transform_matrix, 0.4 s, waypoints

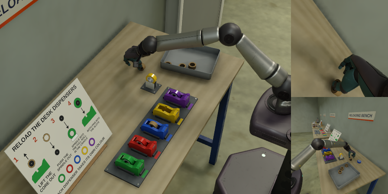R 771 116 25, 0 -26 -97, 100 0 0, 28, tips 15 17 125, 15 76 126, 7 43 74, -10 40 66, -21 39 60. Base. Camera -68 1479 1440, 34 -61 -72, -87 -49 0
matrix: -0.005 1.000 0.001 0.771 0.966 0.005 -0.258 0.116 -0.258 0.000 -0.966 0.025; gripper: 0.028; thumb: 0.015 0.017 0.125; index: 0.015 0.076 0.126; middle: 0.007 0.043 0.074; ring: -0.010 0.040 0.066; little: -0.021 0.039 0.060
base: 0.000 0.000 0.000

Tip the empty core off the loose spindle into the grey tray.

matrix: -0.004 1.000 0.001 0.765 0.972 0.005 -0.235 0.117 -0.235 0.000 -0.972 0.029; gripper: 0.020; thumb: 0.015 0.021 0.125; index: 0.015 0.072 0.126
base: 0.000 0.001 0.000
